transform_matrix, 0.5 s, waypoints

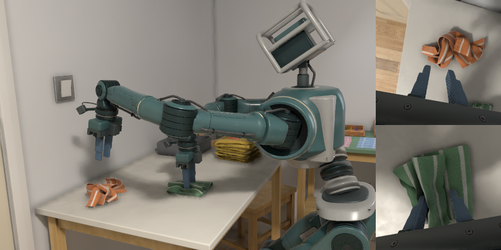R 374 168 807, 0 -5 -100, 8 -100 5, 40. L 579 365 940, 20 1 -98, 0 -100 -1, 29. Base. Camera -162 1244 1237, 44 -88 -19, -90 -44 -4
right matrix: 0.997 0.077 0.003 0.374 0.077 -0.996 -0.053 0.168 -0.001 0.053 -0.999 0.807; gripper: 0.040
left matrix: 0.981 0.002 0.196 0.579 0.000 -1.000 0.011 0.365 0.196 -0.011 -0.981 0.940; gripper: 0.029
base: 0.000 0.000 0.000

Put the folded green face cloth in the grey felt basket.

right matrix: 0.997 0.077 -0.001 0.373 0.077 -0.997 0.015 0.172 0.001 -0.015 -1.000 0.810; gripper: 0.057
